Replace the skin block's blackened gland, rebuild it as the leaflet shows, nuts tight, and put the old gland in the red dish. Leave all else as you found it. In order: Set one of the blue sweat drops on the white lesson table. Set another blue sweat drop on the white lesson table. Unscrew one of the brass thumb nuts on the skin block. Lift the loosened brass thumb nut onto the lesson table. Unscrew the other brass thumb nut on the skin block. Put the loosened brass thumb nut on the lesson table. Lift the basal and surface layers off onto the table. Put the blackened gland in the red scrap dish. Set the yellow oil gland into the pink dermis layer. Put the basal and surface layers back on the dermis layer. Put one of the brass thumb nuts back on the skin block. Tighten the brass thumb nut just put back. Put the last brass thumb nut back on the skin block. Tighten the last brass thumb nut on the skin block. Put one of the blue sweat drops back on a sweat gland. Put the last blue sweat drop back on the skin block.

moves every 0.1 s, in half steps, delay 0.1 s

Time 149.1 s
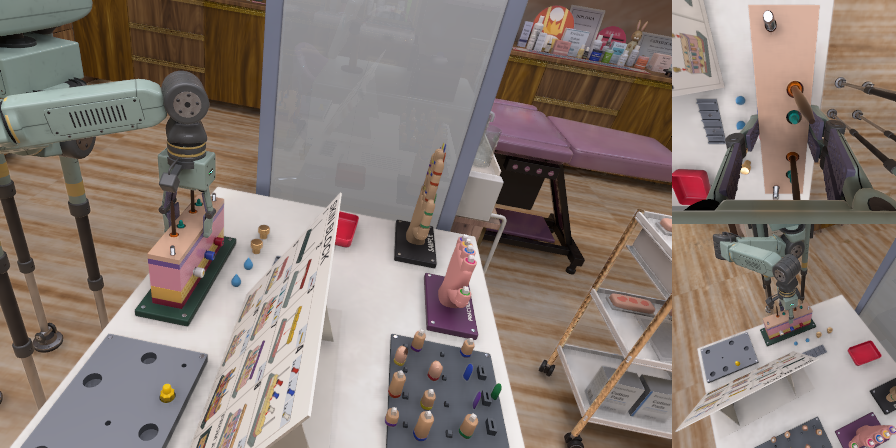C533 R450624427500600500401500514056e365582402

hold
hold
R500494500
R500488500
R500476500
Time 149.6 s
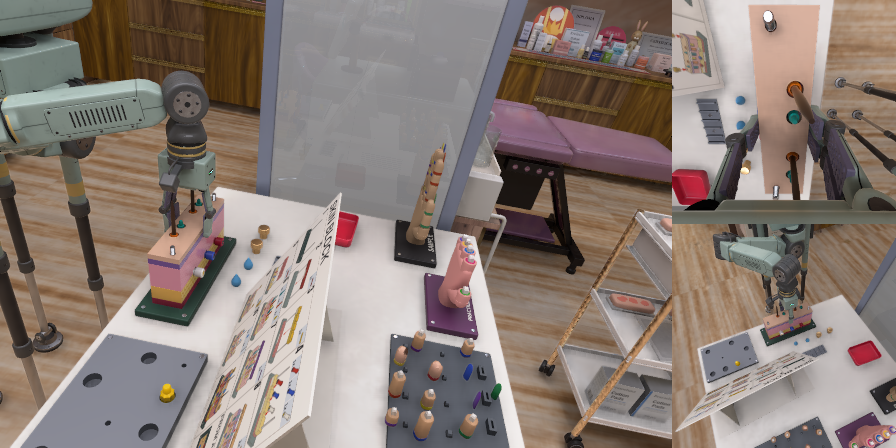C533 R450624427500600500401500514056e365581402

R500466500
R498458501
R500454500
R500442500
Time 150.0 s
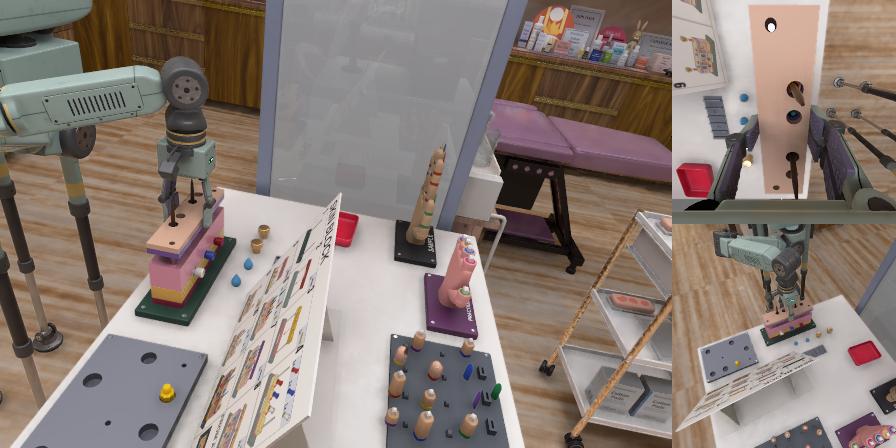C533 R450616428500600500401500514056e366577404

R500430500
R502428496
R506432488e522486509
R514450465e526502501
